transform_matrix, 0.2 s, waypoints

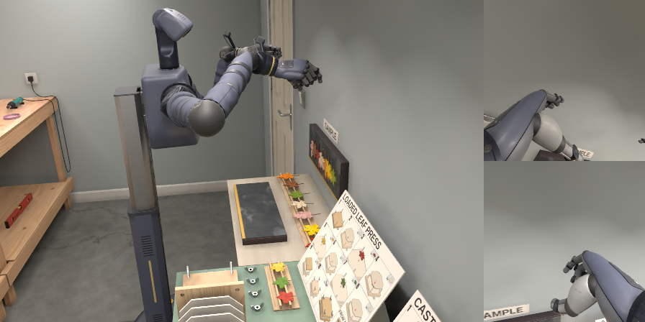R 486 -285 557, 60 31 -74, 75 -53 39, 37, tips 15 10 125, 15 81 125, 7 44 74, -10 40 66, -21 39 60. L 463 224 579, 28 -94 -21, -93 -20 -32, 96, tips 15 12 123, 21 -106 124, 4 -106 125, -13 -107 122, -28 -104 102. Camera 45 -1626 857, 14 92 -37, 98 -17 -5
right matrix: 0.271 0.752 0.601 0.486 0.791 -0.530 0.306 -0.285 0.549 0.392 -0.738 0.557; gripper: 0.037; thumb: 0.015 0.010 0.125; index: 0.015 0.081 0.125; middle: 0.007 0.044 0.074; ring: -0.010 0.040 0.066; little: -0.021 0.039 0.060
left matrix: -0.253 -0.927 0.278 0.463 -0.283 -0.204 -0.937 0.224 0.925 -0.316 -0.211 0.579; gripper: 0.096; thumb: 0.015 0.012 0.123; index: 0.021 -0.106 0.124; middle: 0.004 -0.106 0.125; ring: -0.013 -0.107 0.122; little: -0.028 -0.104 0.102

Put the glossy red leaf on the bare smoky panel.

right matrix: 0.123 0.844 0.522 0.487 0.930 -0.282 0.236 -0.298 0.346 0.456 -0.820 0.501; gripper: 0.036; index: 0.015 0.082 0.125; middle: 0.006 0.044 0.074
left matrix: -0.253 -0.926 0.278 0.463 -0.283 -0.204 -0.937 0.224 0.925 -0.316 -0.210 0.579
